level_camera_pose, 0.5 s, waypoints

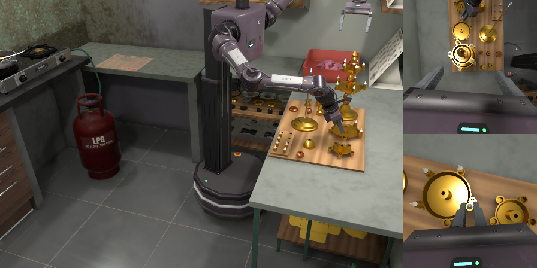R 626 910 1518, 50 87 -1, -3 0 -100, 15. L 725 528 1832, -17 93 -32, -89 0 46, 110. Base. Camera 1763, -2 51 86, 100 4 0
R656728630550587499497500400015 L681632708483593468411500546110 B500500500

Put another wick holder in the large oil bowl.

R659728628550587499497500400000 L681632708484593469411500546110
